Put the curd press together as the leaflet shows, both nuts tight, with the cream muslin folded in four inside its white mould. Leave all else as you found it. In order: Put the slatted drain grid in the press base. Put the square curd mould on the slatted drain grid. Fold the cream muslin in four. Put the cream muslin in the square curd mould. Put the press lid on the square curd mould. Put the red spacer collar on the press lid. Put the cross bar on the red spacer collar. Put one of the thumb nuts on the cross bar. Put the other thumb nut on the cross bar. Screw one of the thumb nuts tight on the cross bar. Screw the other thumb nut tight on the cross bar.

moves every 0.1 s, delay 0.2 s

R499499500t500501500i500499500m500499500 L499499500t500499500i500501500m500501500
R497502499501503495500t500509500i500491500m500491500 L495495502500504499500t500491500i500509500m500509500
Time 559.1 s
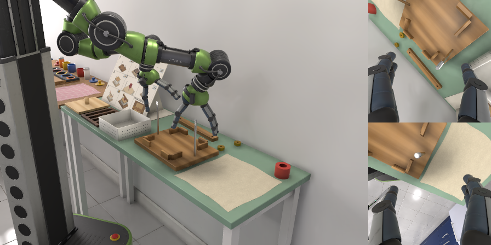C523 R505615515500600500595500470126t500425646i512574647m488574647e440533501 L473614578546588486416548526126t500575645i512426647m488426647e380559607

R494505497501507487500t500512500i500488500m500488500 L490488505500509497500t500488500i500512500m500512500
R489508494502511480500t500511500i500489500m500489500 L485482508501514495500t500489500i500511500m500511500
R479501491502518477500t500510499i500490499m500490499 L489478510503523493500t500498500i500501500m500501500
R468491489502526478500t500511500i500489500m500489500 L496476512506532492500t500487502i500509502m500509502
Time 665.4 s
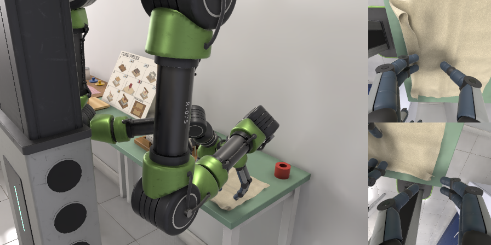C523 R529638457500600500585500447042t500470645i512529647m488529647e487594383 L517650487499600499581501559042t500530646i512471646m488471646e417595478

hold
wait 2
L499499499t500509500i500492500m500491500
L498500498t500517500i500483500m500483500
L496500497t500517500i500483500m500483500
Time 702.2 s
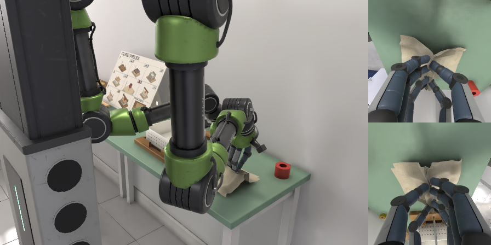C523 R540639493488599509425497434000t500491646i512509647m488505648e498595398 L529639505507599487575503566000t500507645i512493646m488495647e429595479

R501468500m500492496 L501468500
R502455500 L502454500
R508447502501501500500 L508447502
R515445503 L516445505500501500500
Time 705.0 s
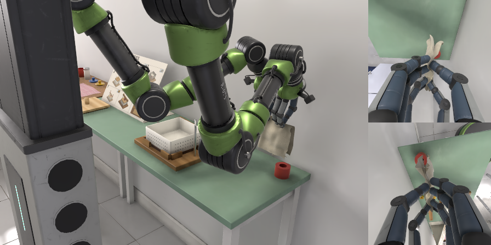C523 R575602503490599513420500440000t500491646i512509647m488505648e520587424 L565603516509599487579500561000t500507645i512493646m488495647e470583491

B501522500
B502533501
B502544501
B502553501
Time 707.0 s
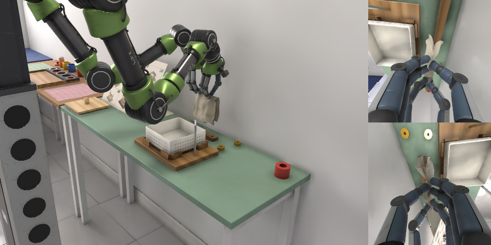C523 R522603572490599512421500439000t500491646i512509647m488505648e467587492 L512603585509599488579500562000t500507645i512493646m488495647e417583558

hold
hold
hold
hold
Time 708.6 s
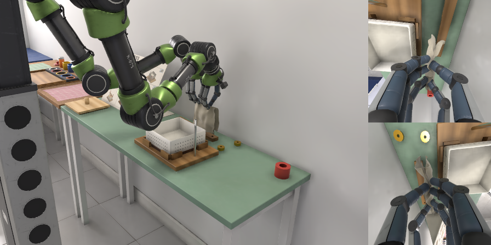C523 R518616567490599512421500439000t500491646i512509647m488505648e461591484 L508616580509599488579501562000t500507645i512493646m488495647e409587555

R450516462 L450516462
R451515462499500501500 L451516463499500501500
R453516464498500502500 L452516464498500502500
R455517465497500503500 L455517466498500503500
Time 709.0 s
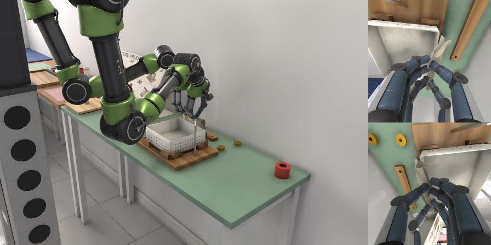C523 R501622554490599512421500439000t500491646i512509647m488505648e449595469 L491622566509599488579500562000t500507645i512493646m488495647e393593549

R459520468497500504500 L458519468498500504500
R467524475497499504500 L467524475497500504500
R476528482497500504500 L476528482497500504500
R486530489 L486530490497500503500
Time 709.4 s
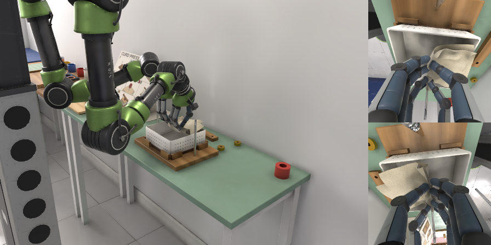C523 R490628545487599510421496439000t500491646i512509647m488505648e441595457 L480627557506599486579504562000t500507645i512493646m488495647e380595546

R492528494498500503500 L492528494498500503500
R496520497 L496519497
hold
hold
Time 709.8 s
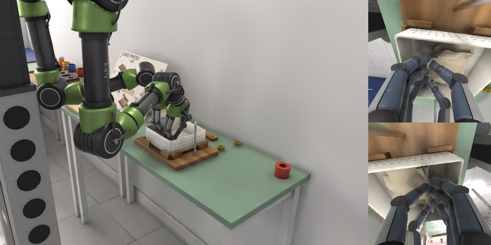C523 R486637542484598507421492439000t500491646i512509647m488505648e439595453 L476636555503599483578508562000t500507645i512493646m488495647e376595546

L499501499
hold
hold
Rt500505498i500499499m500496498 Lt500490495i500506497m500509496
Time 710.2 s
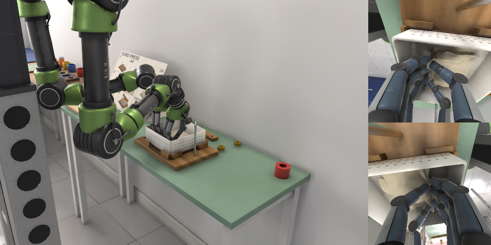C523 R486638542484598507421491439000t500491646i512509647m488505648e439595453 L476637555503599483578509561000t500507645i512493646m488495647e376595546

Rt500489500i500512501m500512500 L499499500t500503499i500495500m500495499
Rt500472500i500527501m500528500 Lt500518500i500482501m500481500
Rt500470500i500528500m500533499 Lt500524501i500478501m500476500
Rt500476499i500523499m500527499 Lt500520501i500482501m500479500
R498499499i500520499 Lt500510500m500489500
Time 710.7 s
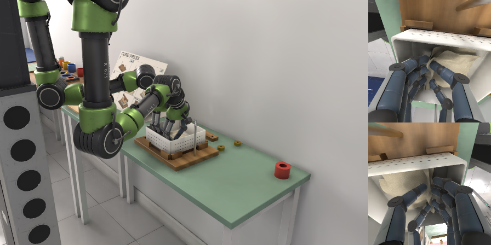C523 R486637542484598507421491439031t500474647i512523648m488521648e439595453 L476637555503599483578509561015t500516645i512484646m488485647e376595546

Ri500516498m500510499
Ri500514498m500508499 Lm500499500
Rt500498500i500514498m500507499
Ri500514499m500507499
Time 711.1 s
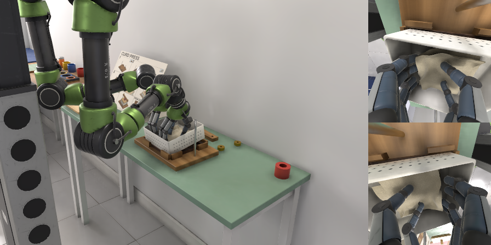C523 R486637542484598507421492439063t500458645i512538646m488539647e439595453 L476637555503599483578509561043t500531646i512471647m488470647e376595546

Ri500514499m500507500
R497501497t500497500
Ri500514499m500507500
R497500497 L499498499
R497494497i500514500 L499492499
R496484497t500497501i500514500 L499482499
R504473499499502500500 L499467500500498500500
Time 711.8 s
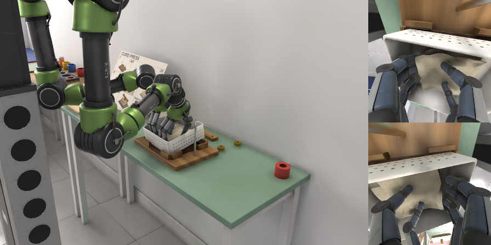C523 R487637543484598508421492439067t500458645i512541646m488542647e440595453 L476637555503599483578509561044t500531646i512470647m488470647e376595546

R518466503499504499500t500498500m500499500 L497452502500494500500
R537468508499507498500t500501499i500506499m500496500 L493441507501489500500
R554477512499509498500i500504499m500495500 L487435513502485501500
R565485514498511497500t500502500i500493500 L479438522502482501500
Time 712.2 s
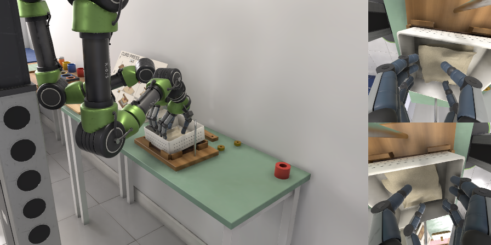C523 R489629543484599507420492441077t500455646i512551646m488546646e442595458 L475627555503599483576508564044t500531646i512470647m488470647e378595546

R571491513498512497500i500490501 L469447532502481501500
R573493510498512497500i500491501 L460459540502480501500
R574495507498512497500 L453473547502481502500
R574495502498512496500i500497500 L450484550502482502500
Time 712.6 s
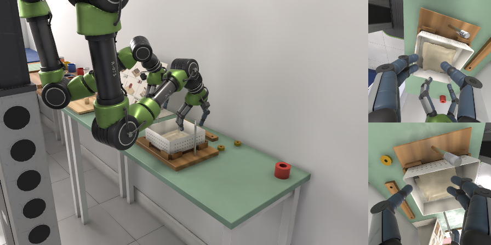C523 R509624547487599507413492451070t500457645i512546646m488542646e452594471 L469608562506599486563507577044t500531646i512470647m488470647e380595546

R574497497498513496500 L448493553502483502500
R573498491498513496500 L448497554502484502500
R572499484498513496500 L447499554502484502500
R569500476498513497500 L447500554502484502500
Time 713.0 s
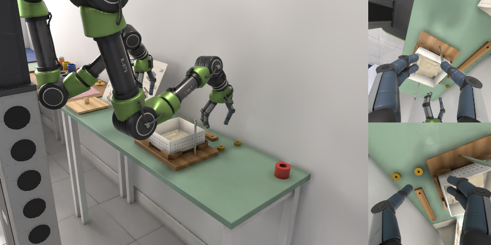C523 R533623548491599506407494463068t500457646i512542647m488542646e464591481 L454603578507599489546506588044t500531646i512470647m488470647e373595546

R566502467498513497500 L447500553502484502500
R561504459498513497500 L447501553502485502500
R555506451497513497500 L447500554502485502500
R550507445497512497500 L448500554502484502500
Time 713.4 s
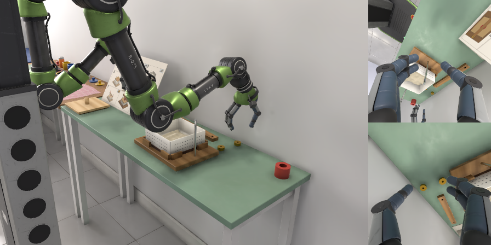C523 R556624541494600505403496477068t500457646i512542647m488542646e475587484 L438603595508599491530506595044t500531646i512470647m488470647e369595543

R546507441497512497500 L448500555502484502500
R544508440498511497500 L448501554502484502500
R543509439498511498500 L447500554502484502500
R538513447498511498500 L447501554502484502500
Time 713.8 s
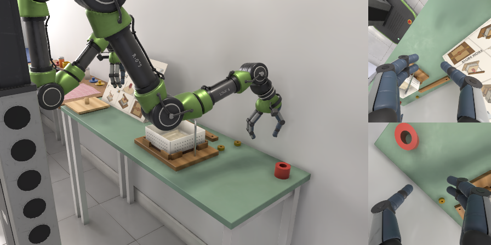C523 R572626524497600503401498490068t500457646i512542647m488542646e481586480 L422603612507600494514505599044t500531646i512470647m488470647e371595544

R529520459497510498500 L447500555502484502500
R517521475498507498500 L447501555502484503500
R508515487 L447500555501485503500
R502506495499502499500 L446501555501485503500
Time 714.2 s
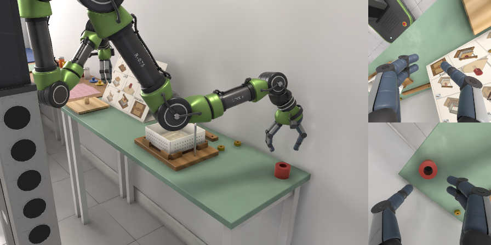C523 R584631508499600501400499502068t500457646i512542647m488542646e487584477 L406603629507600496497504600044t500531646i512470647m488470647e374595550

L446501555501484502500
L447504554501483502500
L448510553502482502500
L451520550501481503500
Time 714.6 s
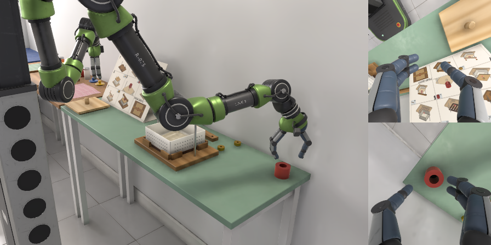C523 R585634506500600500400500504068t500457646i512542647m488542646e487584477 L389603647505600497480504598044t500531646i512470647m488470647e375594562

L455533546501480503500
L463546538501480503500
L472558528501480503500
L481561518501482503500
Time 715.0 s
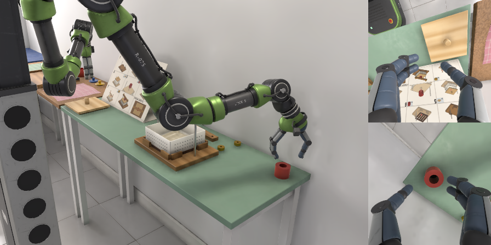C523 R585634506500600500400500504068t500457646i512542647m488542646e487584477 L373611664503600499457503590044t500531646i512470647m488470647e374592571

L489556510501485503500
L494543504501490502500
L498526501501494501500
hold
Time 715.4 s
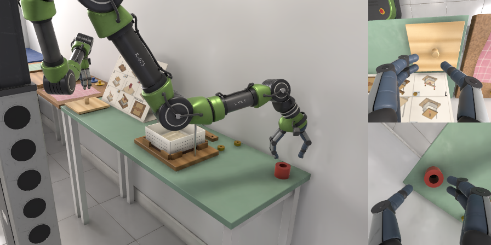C523 R585634506500600500400500504068t500457646i512542647m488542646e487584477 L368628669501600499443501582044t500531646i512470647m488470647e373592571

hold
hold
hold
R495509500 L499507505
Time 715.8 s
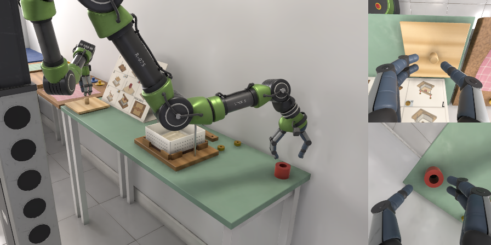C523 R585634506500600500400500504068t500457646i512542647m488542646e487584477 L368632669500600500440501580044t500531646i512470647m488470647e374592570

R492519501501499500500 L499515511501500500500
R491530501 L499525511
R493534501 L499531508
R496532500 L499530503
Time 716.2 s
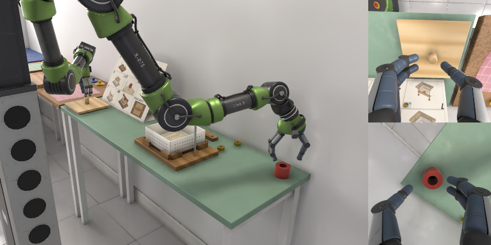C523 R584638506500600500400500504068t500457646i512542647m488542646e485585477 L368636672500600500440500580044t500531646i512470647m488470647e374591572

R497525499 L499525501
R499515499 L499515499
R499507499
hold
